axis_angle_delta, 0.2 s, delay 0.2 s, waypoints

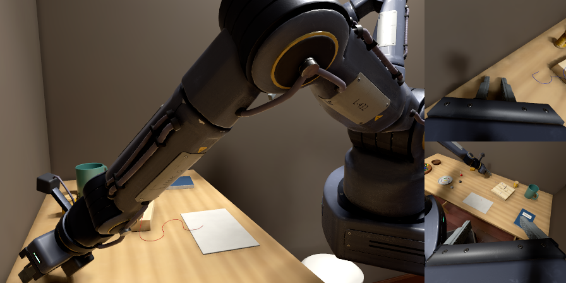R 410 -138 1102, 28 71 -64, 96 -26 13, 110. L 575 482 820, 77 2 -64, 3 -100 0, 25. Camera 95 804 1119, 43 -89 -17, -90 -43 0

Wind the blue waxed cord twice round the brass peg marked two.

right position: -0.1 -0.1 0.0; rotation: 0.57 -0.82 -0.03 0.1
left position: -0.4 0.1 2.5; rotation: 0.67 -0.74 0.06 0.1; gripper: 4.0
